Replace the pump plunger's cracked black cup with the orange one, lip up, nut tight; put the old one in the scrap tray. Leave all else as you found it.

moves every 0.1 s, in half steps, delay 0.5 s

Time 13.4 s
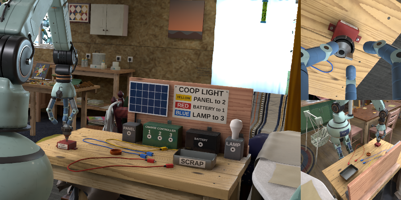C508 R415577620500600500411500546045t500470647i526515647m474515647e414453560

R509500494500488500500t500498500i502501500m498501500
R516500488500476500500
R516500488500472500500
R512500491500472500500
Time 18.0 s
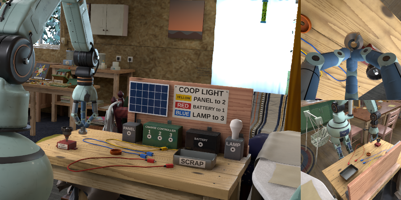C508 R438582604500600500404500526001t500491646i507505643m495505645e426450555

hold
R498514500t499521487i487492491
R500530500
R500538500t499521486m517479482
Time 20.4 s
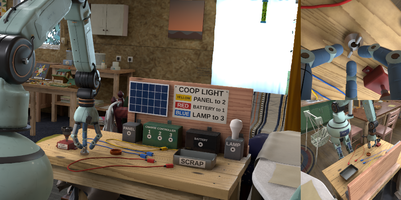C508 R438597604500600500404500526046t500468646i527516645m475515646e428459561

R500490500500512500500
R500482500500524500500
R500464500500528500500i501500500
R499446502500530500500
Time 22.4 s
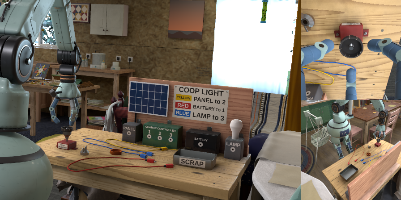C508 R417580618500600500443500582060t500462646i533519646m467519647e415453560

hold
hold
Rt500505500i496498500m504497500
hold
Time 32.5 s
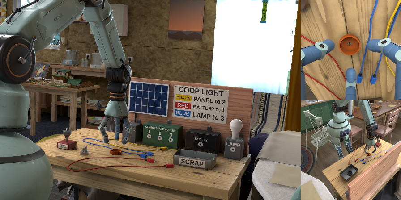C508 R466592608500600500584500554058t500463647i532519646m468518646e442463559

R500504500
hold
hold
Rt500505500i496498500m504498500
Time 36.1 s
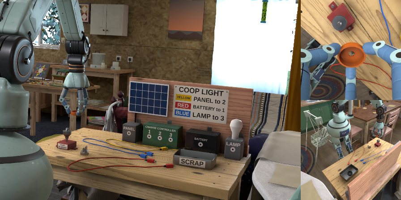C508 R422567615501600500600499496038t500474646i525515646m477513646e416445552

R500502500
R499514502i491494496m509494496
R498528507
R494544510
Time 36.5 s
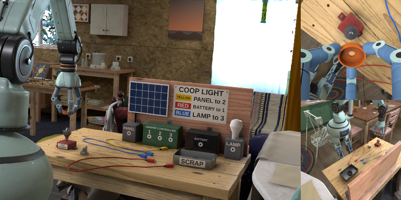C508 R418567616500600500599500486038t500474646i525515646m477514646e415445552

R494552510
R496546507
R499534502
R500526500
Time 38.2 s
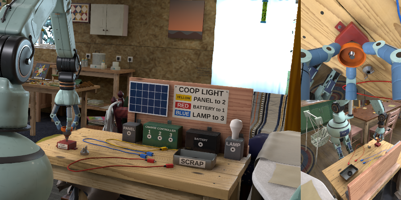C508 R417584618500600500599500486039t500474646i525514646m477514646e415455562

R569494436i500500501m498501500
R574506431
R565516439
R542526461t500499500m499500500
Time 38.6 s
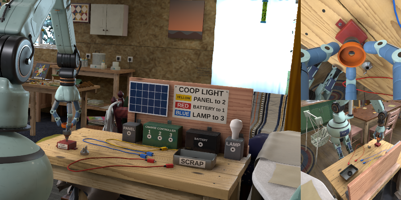C508 R419579616500600500599500486046t500470646i528516646m474516646e417451557

R519530483
R505522495i501500500
hold
hold
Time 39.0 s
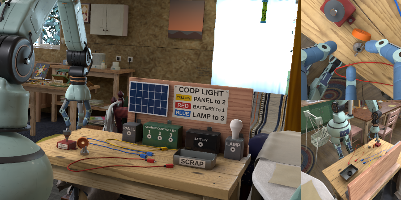C508 R433578603499600501599501486050t500467646i529517647m472517646e424446551

hold
R500486500500510500500t500497501i503502500m496502501
R499472504500522500500
R499464515500528500500t500497500
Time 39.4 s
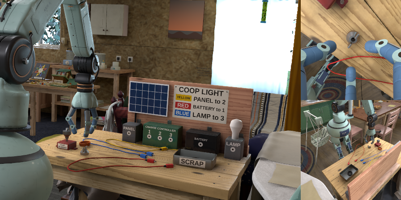C508 R437583599500600500599500486051t500466646i529516647m471517646e426448553

R497466530500526500500m499501500
R496478559500526500500
R494492586500526500500
R491500599500526498500
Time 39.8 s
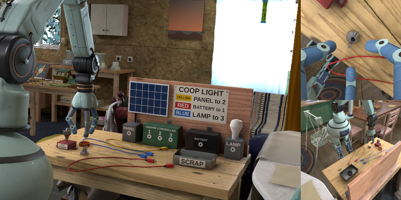C508 R437581599500600500598500481055t500465647i531517647m469518647e426447551

R490504597500526498500
R492518588500528500500
R495530571502528501500
R496536544502526500500
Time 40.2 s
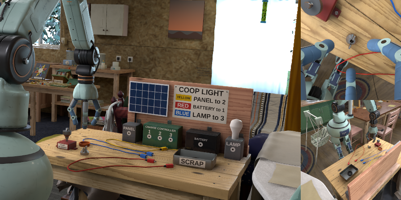C508 R436575609500600500592500462059t500463646i532518647m468519647e424449554

R498532517502524500500
R499518504502516500500
hold
R500500500
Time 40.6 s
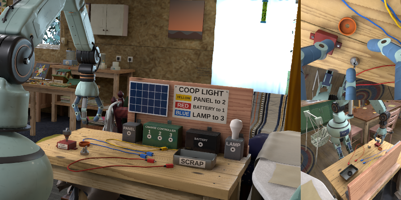C508 R435578628500600499583499444059t500462646i532518647m468519647e423461564

hold
R500502498
R499510494500498500500
R495522489
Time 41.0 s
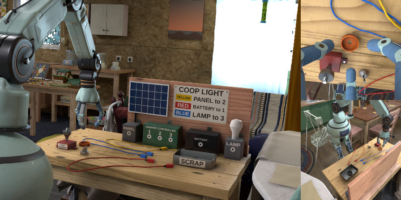C508 R434583633500600500574500433059t500462646i532518647m468519647e423465567

R494542483500498500500
R493558481500498500500
R495562487500498500500
R499556494
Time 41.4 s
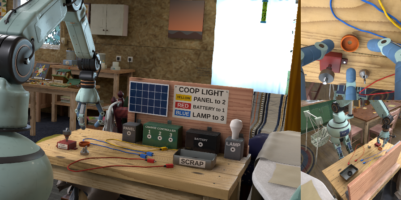C508 R434584632500600500574500433059t500462646i532518647m468519647e423465567

R500540500
R500526500
R500512500
hold
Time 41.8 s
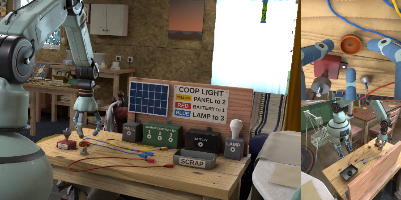C508 R433595629500600500575500434059t500462646i532518647m468519647e423470569

hold
Rt500505500i495498500m504497500
hold
Rt500505500m504497500
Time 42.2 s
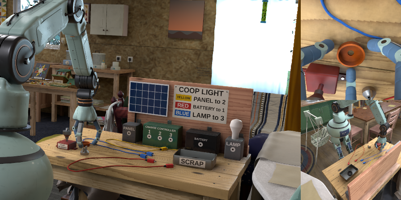C508 R433601629500600500575500434059t500462646i532518647m468519647e424474571

Rt500505500i496497500m505498500
Rt500505500i496497500m505498500
Rt500505500i496497500m505498500
Rt500505500i495498500m504497500
Rt500502500i498499500m504497500
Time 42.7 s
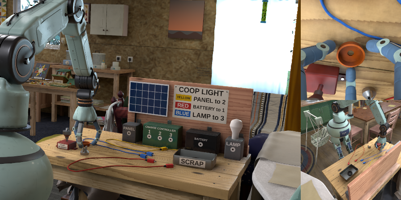C508 R433601629500600500575500434051t500467646i529517647m470517647e424474571

Ri498499499m502499499
Rt500504498i494496497m506496497
Rt500508497i489494496m510494496
Rt500509497i488493496m511494496
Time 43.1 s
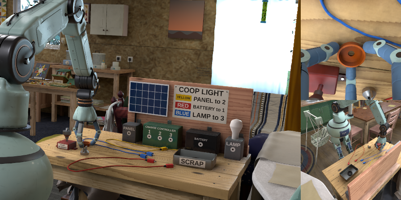C508 R433601629500600500575500434042t500472647i526515647m475515647e424474571

R500494500500494500500
R500482500500486500500i490494496
R500460500500480500500
R500434500500476500500
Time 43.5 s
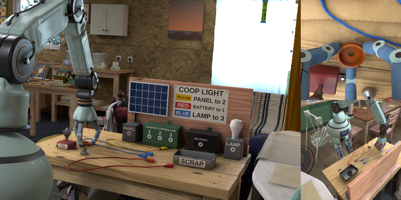C508 R433601629500600500575500434039t500473646i524514646m476514646e424474571

R498418499500476500500
R492412494500476500500
R482412486498476500500
R471416474498478500500
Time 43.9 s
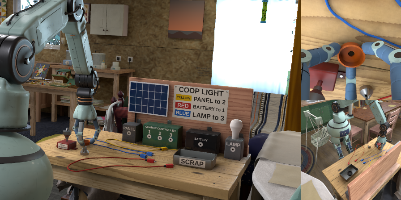C508 R433597629500600500581500441038t500473646i524514646m477514646e424471570

R458432463500478500500
R448452453500476500500
R450472456498476500500
R464488470498476500500
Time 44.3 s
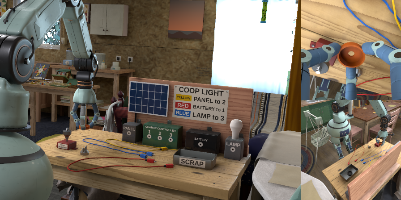C508 R431579627500600500590500457038t500473646i524514646m477514646e421458563

R479498482498482500500
hold
hold
R500500500
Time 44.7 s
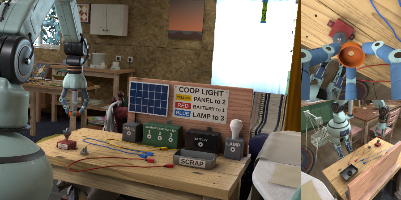C508 R421567618500600501596500473038t500473646i524514646m477514646e416447554

hold
hold
R499514502
R498530507
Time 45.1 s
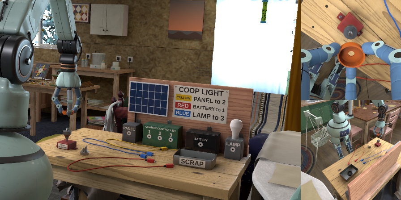C508 R418567616500600500598500481038t500473646i524514646m477514646e415445552

R495544512
R495552512
R496546507
R499534502
R500526500
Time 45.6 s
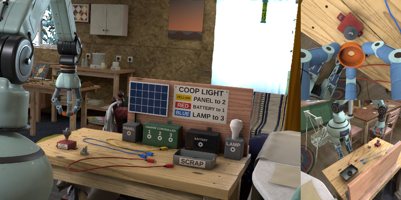C508 R418570616500600500598500481038t500473646i524514646m477514646e415447554

R500522500
R500518500
R500516500
hold
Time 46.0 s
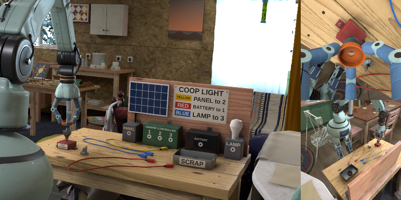C508 R417580618500600500598500481038t500473646i524514646m477514646e415453560

hold
hold
Ri491493496m509493496
Rt500506497i493495497m507495497
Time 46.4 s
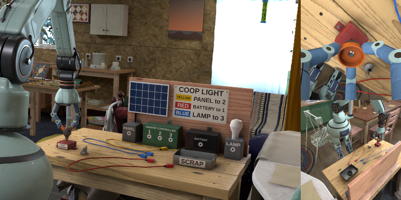C508 R417584618500600500598500481038t500473646i524514646m477514646e415456562

Rt500502499i497498499m503498499
Rt500499500i501501500m499501500
R500502500t500497500i503502500m497502500
Rt500495500i504503500m496503500
Rt500490500i508505500m492505500
Rt500492500i506504500m494504500
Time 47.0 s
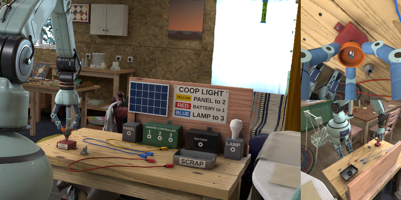C508 R417584618500600500598500481038t500473646i524513646m476513646e415456562

Rt500496500
R500498500
R500486500
R500474500
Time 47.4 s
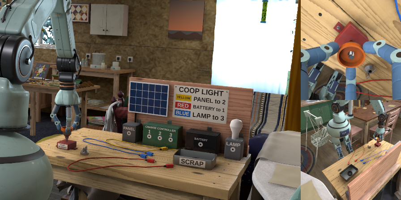C508 R417584618500600500598500481047t500469646i527516646m473516646e415456562

R503464497
R508460492
R527470475500498500500
R547484458500496500500
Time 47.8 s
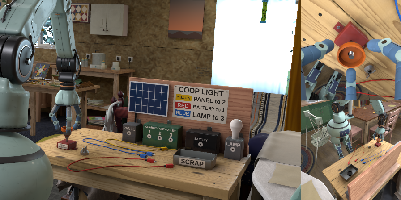C508 R417584618500600500598500481059t500463646i533519646m468519646e415455561

R561494444500496500500
R567502437498496500500
R562518442498496500500
R550534453
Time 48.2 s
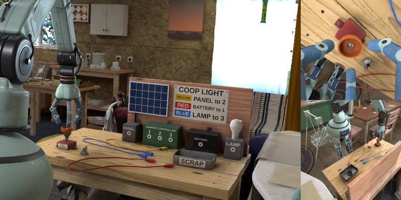C508 R419576617500600500598500481059t500463646i533519646m468519646e416450557

R528538473500496500500
R512532489
R501518498
R500506500
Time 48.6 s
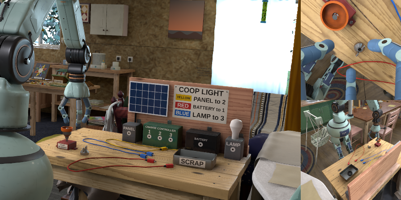C508 R432576604500600500599500484059t500463646i533519646m468519646e423446551

hold
hold
R502514493500502500500t500511500i490494500m510494500
R506530484500506500500
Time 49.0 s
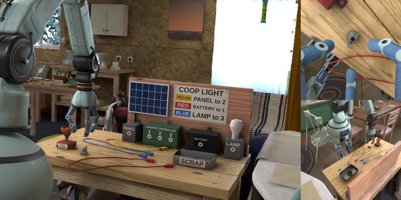C508 R437583599500600500599500486059t500463646i533519646m468519646e426448553

R508550482500506500500t500511500i490494500m510494500
R505558486500504500500t500511500i490494500m510494500
R502550493t500503499i496498499m503498499
R501530498t500503500i497498500m503498500
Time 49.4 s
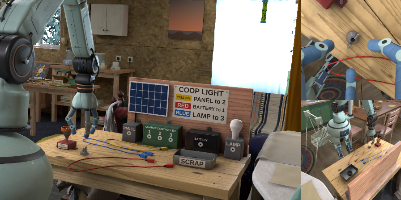C508 R437584599500600500599500486055t500465646i531518646m469518646e426449553

R500514498t500501499i498499499m502499499
R500504500t500505499i494496498m506496498
Rt500500501i499499500m501500500
Rt500502500i496498499m504498499
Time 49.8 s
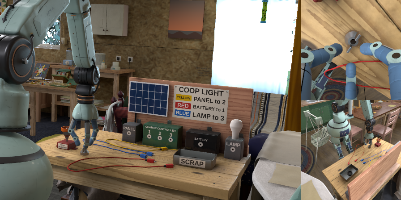C508 R439595596500600500598500482027t500479646i519511647m481511646e429455558

Rt500499501i500500501m499500501
Rt500504500i498499501m501499501
Ri498499501m502499501
Rt500504500i497498501
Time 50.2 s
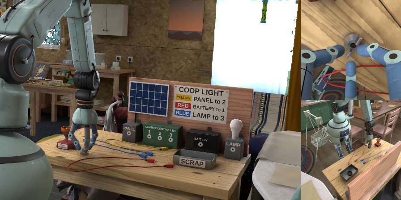C508 R439597596500600500598500482021t500480646i516509645m484509645e429456559

Rt500504500i496498500m504498500
Rt500504500i496498500m504498500
Rt500504500i495497499m504498500
Rt500499500i499500499m504498500
Rm504498500
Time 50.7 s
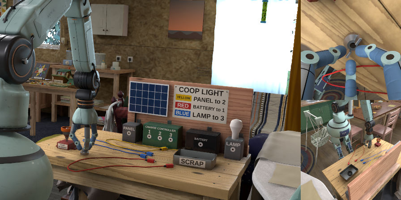C508 R439597596500600500598500482016t500484646i514508647m486508646e429456559

Ri502501500m504497500
Rm504497500
Rm504497500
Rt500508497i492495496m509495494
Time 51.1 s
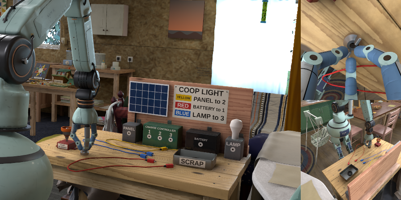C508 R439597596500600500598500482009t500487647i511506646m490506646e429456559

Rt500516492i482490489m517490486
Rt500521487i476486482m523486479
Rt500519489i479488484m521486482
Rt500519489
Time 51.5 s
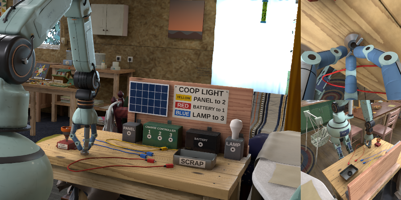C508 R439597596500600500598500482008t500485647i512507646m494504647e429456559

R500496500i479488485
R500484500
R500468500
R500440500
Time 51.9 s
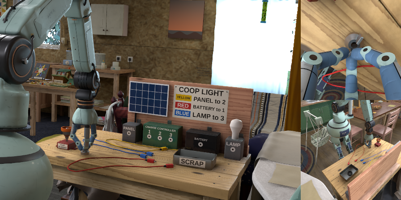C508 R439597596500600500598500482000t500489645i507504644m497503645e429457559

R500416500
R497404505
R488406511
R464424529
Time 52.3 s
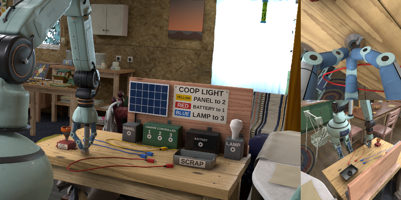C508 R439594596500600500598500482000t500489645i507504644m497503645e429454557

R440446549
R426472559
R426492561
R445502544
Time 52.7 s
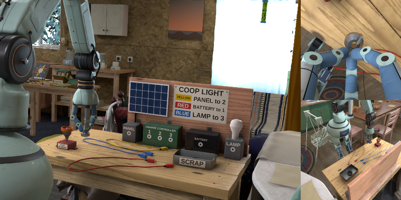C508 R438574597500600500598500482000t500489645i507504644m497503645e425442547

R465500527
R483498514
hold
hold
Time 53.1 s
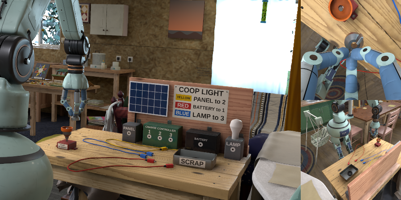C508 R423567608500600500598500483000t500489645i507504644m497503645e417442549

Rm520485483
R500502500
R499514502504500501500
R497526505509500504500
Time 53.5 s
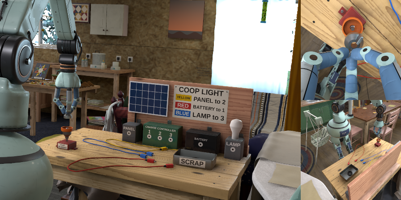C508 R418567612500600500598500482000t500489645i507504644m497503645e415444551

R496534507509500504500
R498534507507500502500
R499530502
R500520500
R500516500
